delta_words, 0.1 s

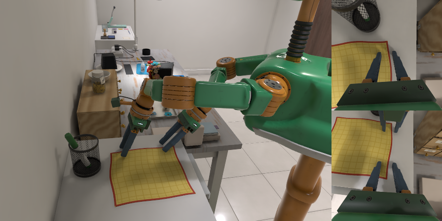R 21 507 671, -65 74 -18, -26 1 97, 32. L -114 506 638, -37 93 -10, -25 0 97, 32. Camera 523, 2 49 87, 100 -5 0

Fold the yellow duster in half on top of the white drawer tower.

R right 1 down 5 away 1 tipaway 0 L down 5
